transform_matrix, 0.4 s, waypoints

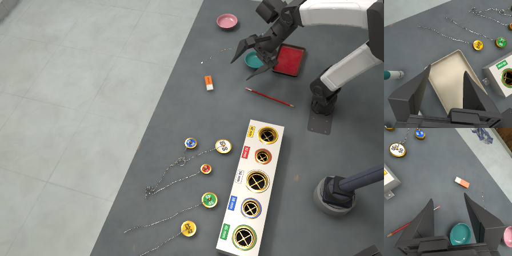R 331 -300 111, 52 32 -79, 81 -48 34, 70. L 319 353 111, 50 -32 -80, -61 -79 -6, 75. Camera 211 369 891, 22 -47 -86, -95 -30 -8
right matrix: 0.266 0.809 0.525 0.331 0.816 -0.478 0.324 -0.300 0.513 0.342 -0.787 0.111; gripper: 0.070
left matrix: 0.616 -0.607 0.502 0.319 -0.519 -0.792 -0.321 0.353 0.593 -0.063 -0.803 0.111; gripper: 0.075

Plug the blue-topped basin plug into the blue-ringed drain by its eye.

right matrix: -0.200 0.844 0.498 0.349 0.921 -0.012 0.390 -0.257 0.335 0.536 -0.775 0.111; gripper: 0.063
